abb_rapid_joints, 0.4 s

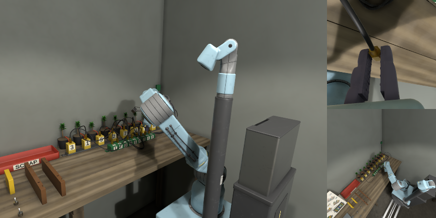R joints -76 43 -106 115 25 77 73, 470 26 147, 27 -14 -95, 63 -73 29, 13. Torso joints 327. Base. Camera -342 725 510, 68 -69 -23, -70 -71 5
MoveAbsJ [-76.3,42.8,-106.4,114.6,24.5,77.0,73.0], vmax, fine, tool0;
g_MoveTo 13.1;
Set_torso [327.0];
Set_base [0.0,0.0,0.0];

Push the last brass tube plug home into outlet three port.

MoveAbsJ [-80.3,40.4,-110.4,114.8,49.4,68.9,73.4], vmax, fine, tool0;
g_MoveTo 0.2;
Set_base [0.0,0.1,0.0];
